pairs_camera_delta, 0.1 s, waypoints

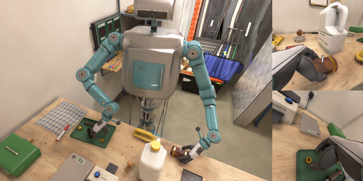R -230 298 984, 0 77 64, -87 31 -38, 44, tips 15 18 124, 21 76 125, 4 77 125. L 279 394 928, -61 38 70, 44 -57 69, 51, tips 15 -13 125, 21 -78 125, 4 -78 125. Base. Camera 1829, 1 -77 -64

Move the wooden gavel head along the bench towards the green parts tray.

R: rotation rx=-0.2 ry=+0.0 rz=+0.0 grip=+1 thumb thumb_x=+1 thumb_y=-1 thumb_z=+0 index index_x=+0 index_y=+1 index_z=+1 middle middle_x=+0 middle_y=+0 middle_z=+0 | L: position x=+0 y=-5 z=-4 grip=-16 thumb thumb_x=+2 thumb_y=-36 thumb_z=-9 index index_x=-1 index_y=+23 index_z=-5 middle middle_x=+0 middle_y=+15 middle_z=-3 | base forward=+1 left=+0 turn_left=+0.0
